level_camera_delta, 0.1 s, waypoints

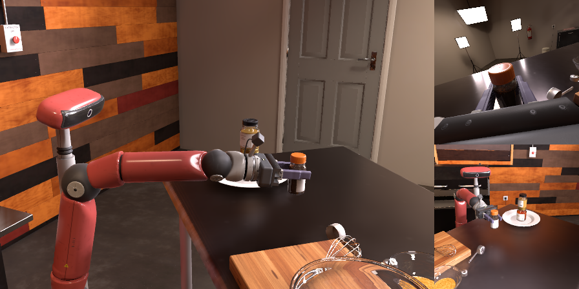R 220 401 1028, 99 11 10, 10 0 -100, 42. Camera 1422, 0 31 95, 100 0 0

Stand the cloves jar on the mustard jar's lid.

R468441551500475500486
